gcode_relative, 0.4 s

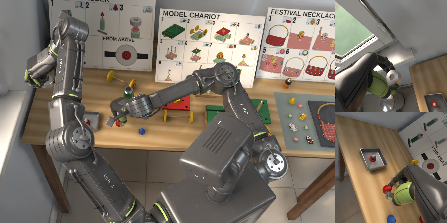R 468 92 62, -1 1 -100, 99 15 0, 2, tips 15 34 124, 16 59 126, 6 44 68, -10 40 60, -21 40 55. L 547 288 300, 0 -1 -100, -26 -97 1, 32, tips 14 -24 124, 23 -71 125, 6 -70 125, -10 -43 56, -22 -42 51. Base. Camera -202 369 1132, 48 -35 -81, -49 -87 9

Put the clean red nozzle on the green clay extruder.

T1 G91 G1 X12.4 Y-11.7 Z84.3 A0.0 B0.0 C0.0 S0.0
T1 M100 (ring) 0.0 2.1 -1.1
T1 M100 (little) -0.4 1.0 -0.6
T2 G91 G1 X0.0 Y0.0 Z0.0 A0.0 B0.0 C0.0 S16.9
